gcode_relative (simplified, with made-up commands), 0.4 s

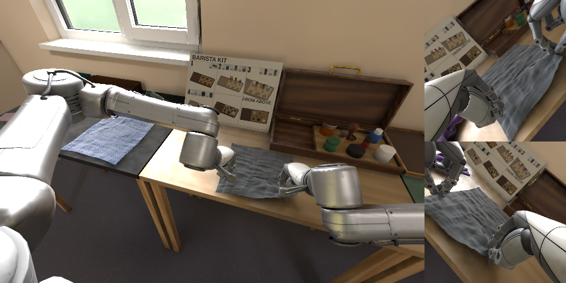R 525 -90 44, 4 2 -100, 97 25 4, 0, tips 18 47 132, 25 60 134, 6 58 133, -11 47 60. L 529 101 44, 4 -1 -100, -97 25 -4, 0, tips 18 -45 133, 26 -57 136, 5 -56 135, -11 -44 67. Base. Head 17 41. Camera 136 25 550, 71 22 -66, 29 -96 0

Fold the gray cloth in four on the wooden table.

T2 G91 G1 X0.0 Y-2.1 Z-2.6 A0.3 B0.7 C0.0 S12.8
T2 M100 (thumb) -1.5 6.9 0.3
T2 M100 (index) -0.2 -6.1 -0.2
T2 M100 (middle) 1.3 -6.6 0.0
T2 M100 (ring) 0.0 0.1 1.7
